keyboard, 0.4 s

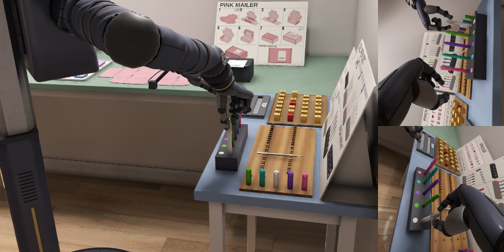R 87 484 1138, 0 100 1, 61 -1 79, 9, tips 16 29 124, 15 63 126, 7 44 65, -10 42 58, -22 41 53. L 67 486 1392, 77 64 -1, -30 37 88, 9, tips 15 -30 124, 15 -63 125, 6 -44 74, -10 -40 66, -21 -39 60. Base. Camera 615, -2 39 92, 100 5 0

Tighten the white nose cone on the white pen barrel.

R> r5 x1 thumb 0 1 0 middle 0 1 2 ring 0 0 3 little 0 -1 4 L> x1
